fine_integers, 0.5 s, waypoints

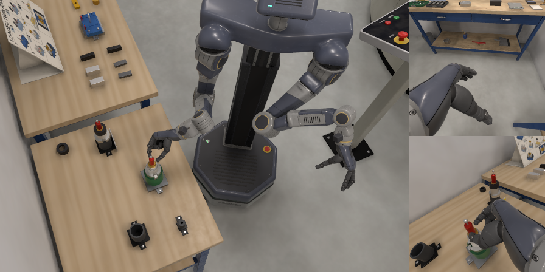R 421 -376 1006, 69 -29 -66, -40 -92 -1, 11, tips 15 28 124, 15 63 126, 7 45 63, -10 43 56, -22 42 51. L 426 287 1053, 40 -38 -83, -56 -82 10, 96, tips 15 12 123, 21 -106 124, 4 -106 125, -13 -107 122, -28 -104 102. Base. Camera 1043 -180 2366, -48 -1 -88, -13 99 6
42093,-37615,100577,26743,-5593,12057,1067,1508,2837,12416,1547,6292,12563,674,4515,6250,-1031,4290,5566,-2194,4158,5106,42557,28690,105273,26690,-7785,7419,9600,1502,1196,12309,2111,-10563,12424,398,-10617,12530,-1256,-10691,12154,-2815,-10435,10223,0,0,0

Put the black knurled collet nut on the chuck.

39810,-36624,102071,26748,-5587,12055,2372,1505,2029,12418,1546,7447,12551,625,4294,7226,-1017,4034,6370,-2098,3895,5517,42513,28706,105294,26684,-7785,7440,9600,1502,1196,12310,2112,-10562,12425,398,-10616,12531,-1257,-10691,12154,-2816,-10435,10223,-1,0,-4
